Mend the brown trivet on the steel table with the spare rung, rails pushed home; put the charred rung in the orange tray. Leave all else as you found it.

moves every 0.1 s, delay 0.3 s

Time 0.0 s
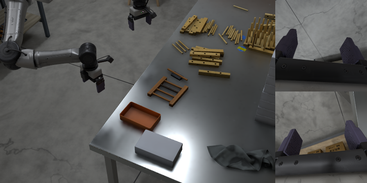C545 R443793556502600500570499429094e361746555 L497782657499600496415497448094e503741741

hold
B500497500
B500489499
B500478497
B499467496
B499456495
B500447494
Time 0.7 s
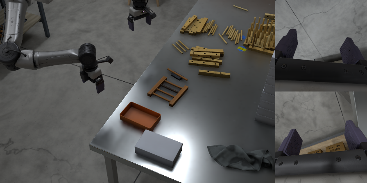C545 R442793554502600500570499428094e360746554 L496782656499600496415497448094e503741739

B500440493
B500435493
B501431492
B501428492
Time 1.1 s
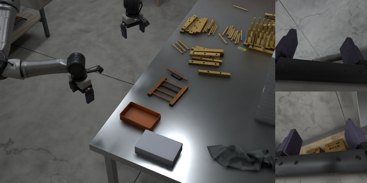C545 R431793536502600500569499427094e350746540 L487782637499600496414497449094e496741723

B501428492
B501430492
B502434492
B502440493
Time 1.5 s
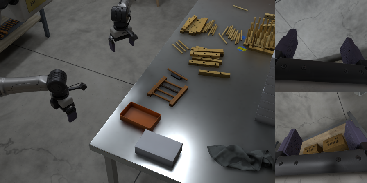C545 R413793506502600500567499426094e330746509 L471782605499600496413497451094e480741688

B502447494
B502456495
B502465496
B501476497
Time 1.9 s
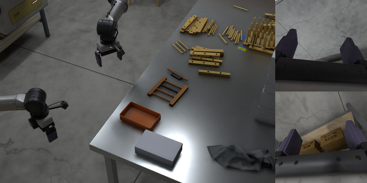C545 R398793482502600500565499424094e315746487 L458782580499600496412497453094e470741663

B501487498
hold
hold
hold
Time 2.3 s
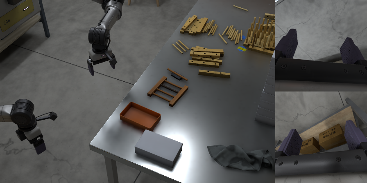C545 R391793472502600500565499424094e309746478 L452782569499600496411497454094e465741652

hold
hold
hold
hold
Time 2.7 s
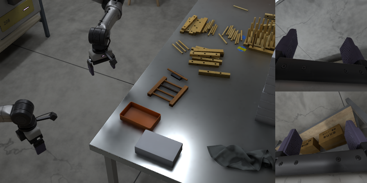C545 R392793473502600500565499424094e309746478 L453782570499600496411497454094e465741653

hold
hold
R500499500e500502499 L500499500e501502500
Re500505498 Le502504499
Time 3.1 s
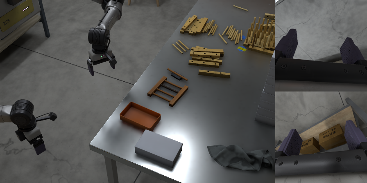C545 R392793472502600500565499424094e309746478 L453782570499600496411497454094e465741652

Re500508498 Le502506499
Re500510498 Le503508499
Re500511497 Le503510498
Re501513497 Le503511498
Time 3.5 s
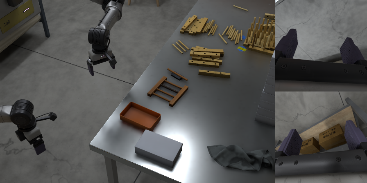C545 R392793472502600500565499424094e309747477 L453782570499600496411497454094e465742652

Re501513497 Le503510498
Re501514497 Le503510497
Re501514497 Le503511497
Re502514497 Le503511497
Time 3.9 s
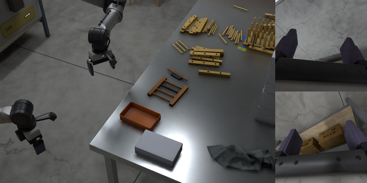C545 R392793472502600500565499424094e309753476 L453782570499600496411497454094e467747652

Re502513497 Le503509497
Re502511498 Le502508498
R500501500e501507499 L500500500e501506498
Re501504499 L500501500e501504499
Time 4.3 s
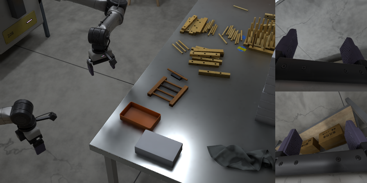C545 R392793472502600500565499424094e310759475 L453782570499600496411497454094e468751651

hold
hold
hold
hold
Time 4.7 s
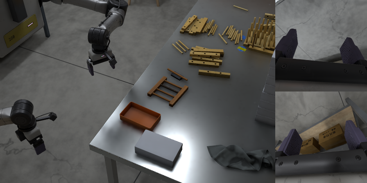C545 R392793472502600500565499424094e310761474 L453782570499600496411497454094e468753650

hold
R508500503501502498460 L508502502500492496460
R516499507501504496460 L518504504499484492460
R524498510501505494460 L526506506499478488460
R527498512502505493500 L529506507499474486500
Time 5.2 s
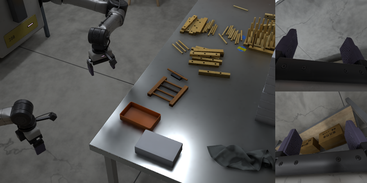C545 R392793472502600500564499424094e310761474 L453782570499600496412497453094e468753650

R529499512502506493460 L531506508499472485460e504487506
R529498512502506493467 L531506508499472485460e504486504
R530498513502506493500 L532505509499472485468e502493502
R529498513502506492500 L531506509499472485500e502492499
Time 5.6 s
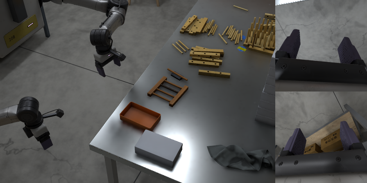C545 R403792477511599502558495418066e318765476 L465785573520598499436512424074e469751653

R528498512502507492500 L530506509499471485500e502489496
R528498512502507493500 L530505509499471485500e501491494
R530498512502506493500 L530505509499472485500e501489493
R529498512502506493500 L530505509499472485500e502483491
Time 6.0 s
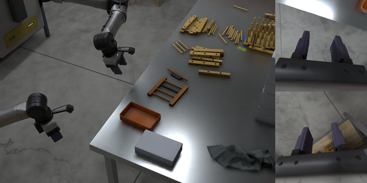C545 R414791483522598504549493413042e326769478 L478787577538592510475521406042e470747653

R529498512502506492500 L529505510499472485500e501484488
R528498512502506493500 L528505510499472485500e500484487
R528498512501506493500 L528505510499472485500e499483483
R529498512502506493500 L528505509499472485500e497489481
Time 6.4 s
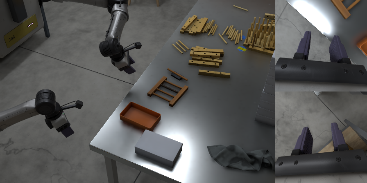C545 R426790488532595505540491409042e334773481 L490790581549583528519521404042e471741650

R529497512502507492500 L528505510499472485500e496494480
R528497511502507492500 L527506509499472486500e495497478
R526499511501506493500 L528512506499474487500e492507477
R523498510501505494500 L528518502499478488500e489516474
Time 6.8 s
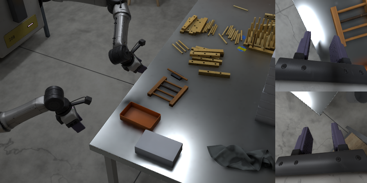C545 R438789494541591504531491405042e342775485 L501792586551572547558512420042e470737642

R514498506 L522524498500487492500
R505501502 L514524494500495497500
L505516495
hold
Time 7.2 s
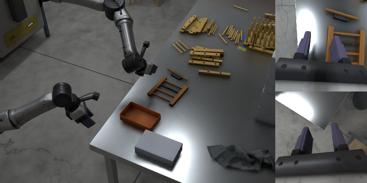C545 R446789498548587503524490403042e347777488 L511797588545565561580501440042e468739635

L501501500
hold
L501501499
L506510495
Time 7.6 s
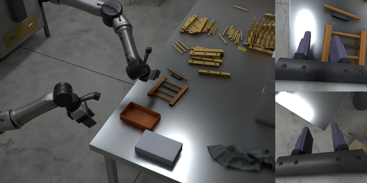C545 R447789498549587503524490403042e348778489 L514802587544564562581500442042e465744629

L512520492
L513528491
L511530492
L506527495
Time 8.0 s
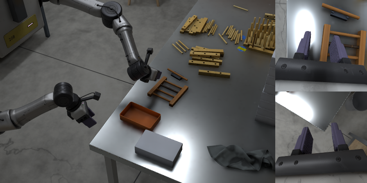C545 R447789498549587503524490403042e348778488 L516805586544565562581500442042e464745628

L503521498
L501512500
hold
hold
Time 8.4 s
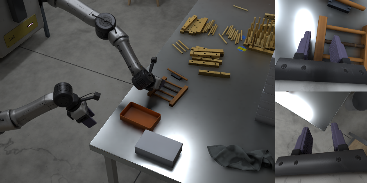C545 R447789498549587503524490403042e348778489 L519816583544565562581500442042e457754617

hold
L500500499500500500460
L500500500500500500460
L499500500500500500460
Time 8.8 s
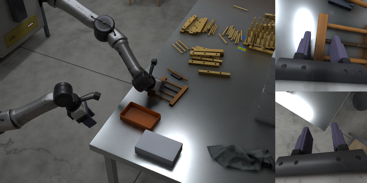C545 R447789498549587503524490403042e348778489 L520818583544565562581500442042e455756615

hold
L500500500500500500466
hold
hold
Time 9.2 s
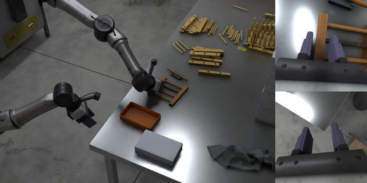C545 R447789498549587503524490403042e348778489 L519818583544564562581500442030e455756615

hold
R502500501 L500499500500501500500
R509500506501502498500 L500493501500505500500
R519501513501503496500 L501488503499509499500
R531502521502504495500 L502489507499513499500
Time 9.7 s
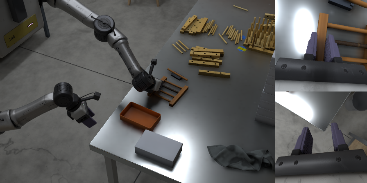C545 R447789498549587503524490403042e349778489 L519818583545565562581500441019e455756616

R540503527502505494500 L501495509500517500500e522484533
R543503529502506493500 L499499508500519500500
R542503528501507493500 L499500507500519500500
R542502528502507493500 L499500506500519500500
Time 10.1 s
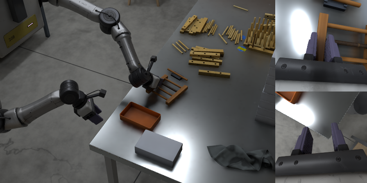C545 R458790506554584503518491402042e357780494 L520814585555564553569499428019e463750628

R543502529502506492500e532505530 L500499505500519500500
R544502529502506492500 L501500505500519500500
R543503529502506492500 L501500505500519500500
R543502528501507493500 L500500503500519500500
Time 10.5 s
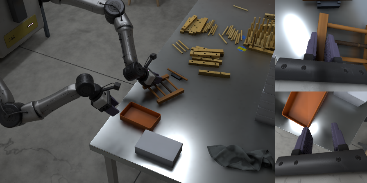C545 R475791518562578500508493401042e370782505 L519814587568564536547500412019e468746640

R542502528501507493500e530491527 L500499502499520500500
R543502528502506492500e529485523 L500500501499520500500
R543503528502506492500e529478519 L501500501500519500500
R542504529502506493500e531473519 L500500500500519500500
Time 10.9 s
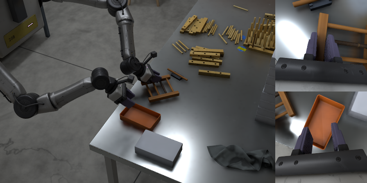C545 R492792530569572496499496400042e382780518 L519814589575564516521500402019e471742650

R540505530501506493500e531471522 L500501500500518500500
R532512534501505495500e527474525 L500505500500513500500
R521519536501503497500e521480524 L500508500500508500500
R511521530e514487520 L500509500
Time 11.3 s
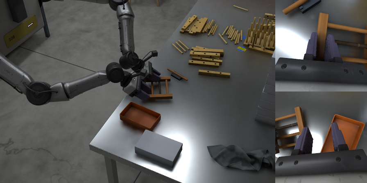C545 R509794543576565492490499400042e395770527 L519814589576564496495500400019e472740658

R505517521500500499500e508493514 L499507500
R502509511
L500501499
L500500500499500500500
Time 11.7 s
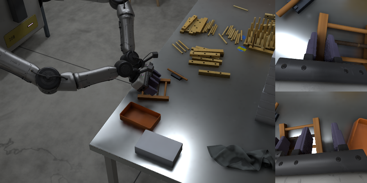C545 R514801555577563490488500401042e401764536 L519817589576564490487500401019e472741660

L500500500
hold
R500502500
R500512502e502500504
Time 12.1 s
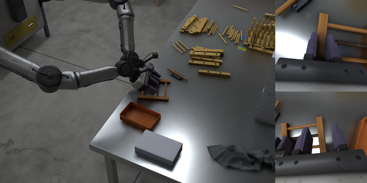C545 R515802556578562490488500401042e401764536 L519818589576564490487499401019e472741660

R500522505e503500508
R500529506500501501500e505499513
R500529505e505501516
R500525503e503503515
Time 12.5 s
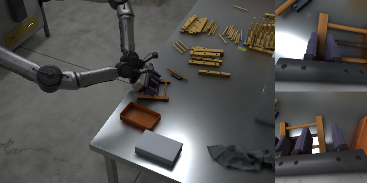C545 R515806557577563490488500401042e402764538 L519818589576564490487499401019e472741660

R500519502e502503512
R500511500e501501507
hold
hold
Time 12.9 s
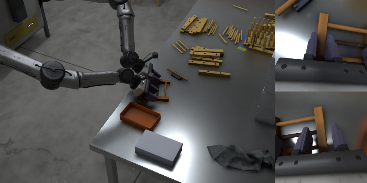C545 R515817558577563490487500401042e403765544 L519818589576564490487499401019e472741660

hold
R500500500500500500460
R500500500500500500460
R500500500500500500460
hold
R500499500500500500466
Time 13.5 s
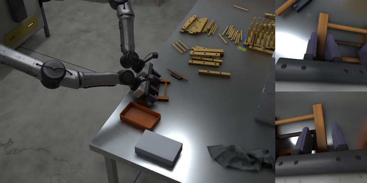C545 R515818558577563490487500401042e403765545 L519818589576564490487499401019e472741660

hold
hold
hold
hold
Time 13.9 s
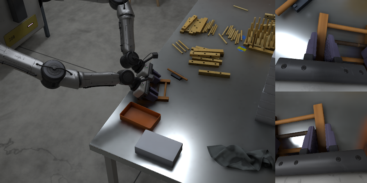C545 R515818558577563490487500401020e403765545 L519818589576564490487499401019e472741660

R500500498 L501501502
R499500496 L501501504
R499500494 L501501506
R499500491 L502501508
R499500488 L502501510
R499500488 L502500510
R499500495 L501500507
R498501495 L501500507
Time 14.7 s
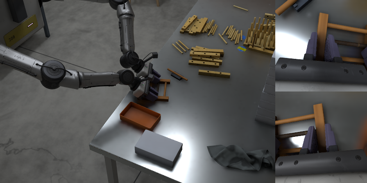C545 R514818557577563489487500401019e403765543 L519818591576564490488499401019e472741662

R499500496 L501500505
R500500496 L501500503
hold
hold
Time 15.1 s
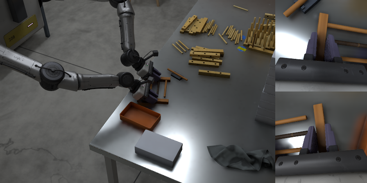C545 R514818554577563490487500401019e402765541 L519818594576564490487499401019e472741664

hold
R500500501500500500511
hold
hold
hold
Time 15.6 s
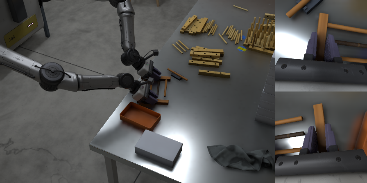C545 R514818553577563490487500401019e402765541 L520818594576564490487499401019e472741664

hold
hold
R500498500 L500499500
R500486500 L500490500
R499471500500499500500 L500479500
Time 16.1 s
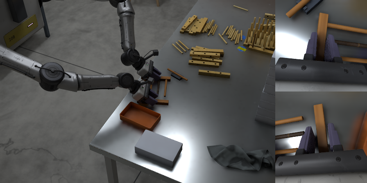C545 R514818553577563490487500401030e402765541 L520818594576564490487499401019e472741664

R499457500500498500500 L501469500500502500500
R497452503500495500500 L502466500500505500500e502476512
R493460510500489500500 L502473502500510500500
R489474516500484501500 L503483503500514500500
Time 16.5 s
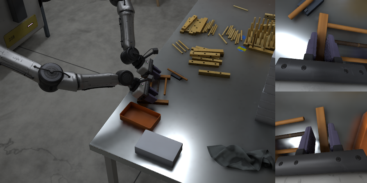C545 R514810554577563491488500401030e402762534 L519812594576564490487499401019e472737667

R486485518500482501500 L503492505501516500500
R485490519500481501500 L502495504500517500500
R486491518500481501500 L503497504500517500500
R486491517500481501500 L503497503500517500500
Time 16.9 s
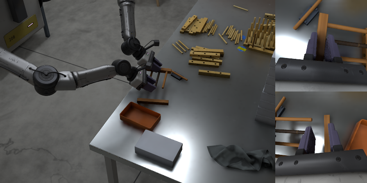C545 R510795558577564503504500400030e399756524 L520803595574564478472500404019e472730674

R486492518500481500500e496490487 L503496504500516500500
R485492518500481500500 L502497504500517500500
R485491518500481501500 L502497504500517500500e497496515
R486493518500481501500 L502497504500517500500e497497514
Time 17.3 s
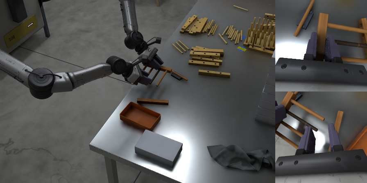C545 R505792564574564520526500404030e398754519 L521801597568564464453500412019e471728680

R489497519500482501500 L502496504500516500500e498494509
R494503521500484501500 L502496504500514500500e499490504
R502512519500489501500 L502497503500509500500e499492503
R508517514 L501500502500504500500
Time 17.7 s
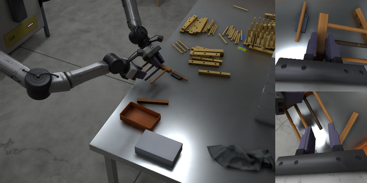C545 R498789572564565541554499416030e397751515 L522800598556564448431500427019e470726686

R506513508500498500500
R502505502
hold
hold
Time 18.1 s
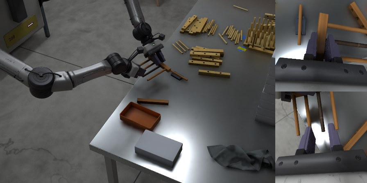C545 R499793579558566548564500423030e399754521 L523799599549564442423500436019e469724687

hold
hold
hold
L501499500
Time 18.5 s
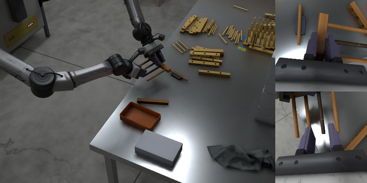C545 R499794579558566549565500424030e399755521 L522799599550564442424500436019e469724687

hold
hold
hold
R508509505500500500492
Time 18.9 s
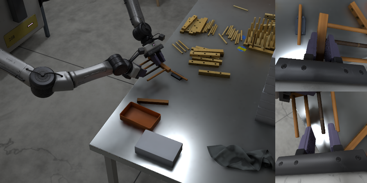C545 R499794579558566549565500424030e399755521 L523799599550564442424500436019e469724687

R515518510
R517519515 L500500501
R514512513
R509506507500501500500
hold
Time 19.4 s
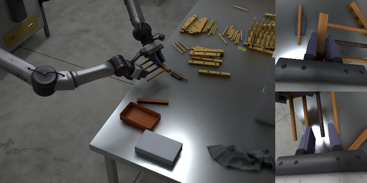C545 R502798581557566549565500424030e401757529 L523799599550564442424500436019e469724687

hold
hold
hold
hold
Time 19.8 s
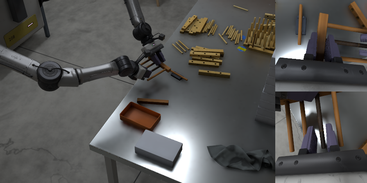C545 R505801584558566549564500423022e403758534 L523799599550564442424500436019e469724687

hold
R500500500500500500478
hold
hold
hold
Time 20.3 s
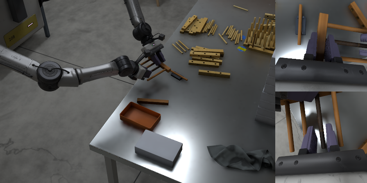C545 R505801584558566548564500423022e403758534 L523799599550564442424500436019e469724687

hold
hold
hold
R497500498
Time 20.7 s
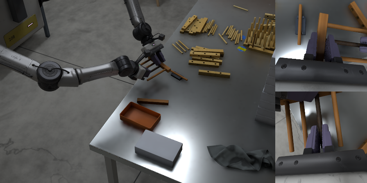C545 R505801584558566549564500423009e403758534 L523799599549564442423500436019e469724687

R494500496
R491500492
R488500489
R484500487
R480500485
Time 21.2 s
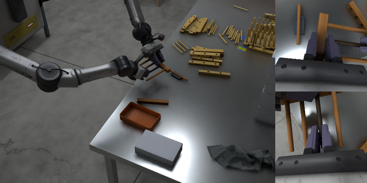C545 R504801583558566548564500423009e402758530 L523799599549564442423500436019e469724687

R479500483
R481500484
R485501488
R489501492
